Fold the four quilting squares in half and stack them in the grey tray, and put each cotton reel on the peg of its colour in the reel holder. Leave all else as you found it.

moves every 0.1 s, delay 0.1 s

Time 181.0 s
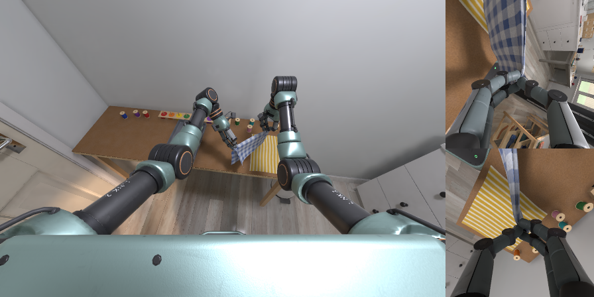C557 R553640371499600502445498583000t500497643i512506645m488504645e555605294 L512640345552567447537427443000t500504642i512493644m488494644e463593298 E500556

R503496498500496500500 L507496492494496496500i500514494
R503496498500496500500 L506496492494496496500
R503495499500496500500 L505496493495497496500t500485491m500513494
R502495499500497500500 L504496494496497497500
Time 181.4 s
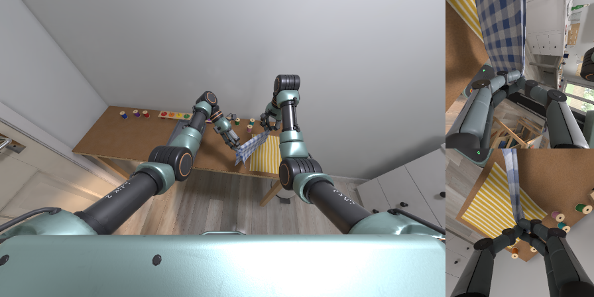C557 R555638371499600501440498580000t500497643i512506645m488504645e557605294 L515638342558559445536420452000t500504642i512493645m488494644e462594297 E500556

R502496499500498500500 L503497495497498497500
R502497498501498500500 L503497495497498497500
R501497498 L502498496498498498500
R500498499501499499500 L501498496499499499500t500484491
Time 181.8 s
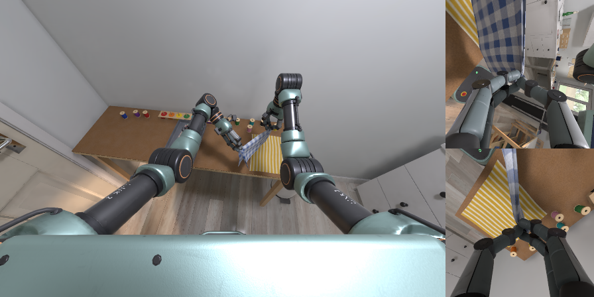C557 R556637371498600502437497578000t500497643i512506645m488504645e557605294 L517637341563554444534416458000t500504642i512493645m488494644e462596296 E500556

hold
R499499499
Li500515493
hold
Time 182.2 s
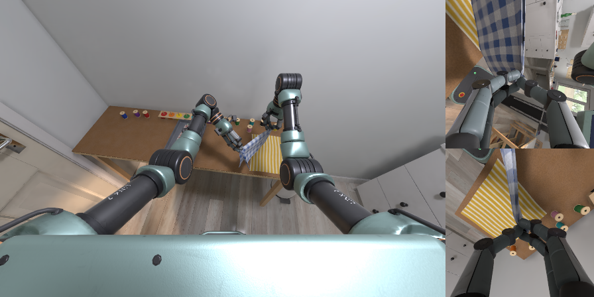C557 R556637371499600503437498577000t500497643i512506645m488504645e557605294 L518637340563553444534416458000t500504642i512493645m488494644e462596296 E500556

hold
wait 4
B500499501
B502497508
B506494519
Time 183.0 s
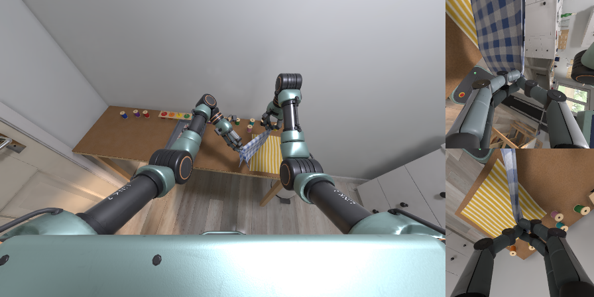C557 R556637371499600502437498577000t500497643i512506645m488504645e557605294 L518637340563553444534416458000t500504642i512493645m488494644e463596296 E500556

B509490533
B512487545
B515484555
Lm500514493 B518482563
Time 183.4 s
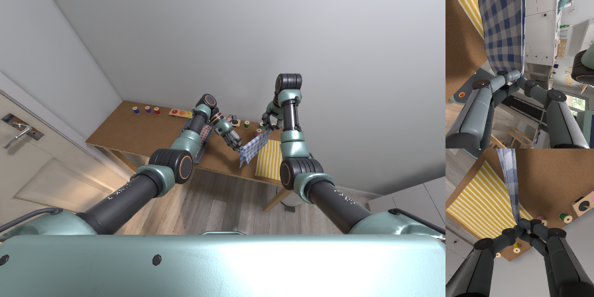C557 R556637371499600502437498577000t500497643i512506645m488504645e558605293 L518637341563553444534416458000t500503642i512493645m488494645e463596296 E500556

B520480570
B521479574
B521478576
Rt500517490i500484492 B520479575
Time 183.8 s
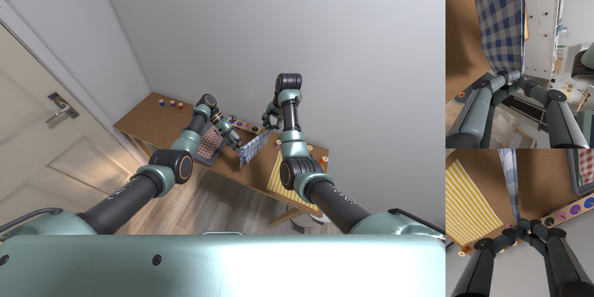C557 R556637371499600502437498577000t500497643i512506645m488504644e558605292 L518637341563553444534416458000t500504642i512493645m488494645e463596296 E500556

L499499498 B519480570
B518481565
B516484556
B513487547
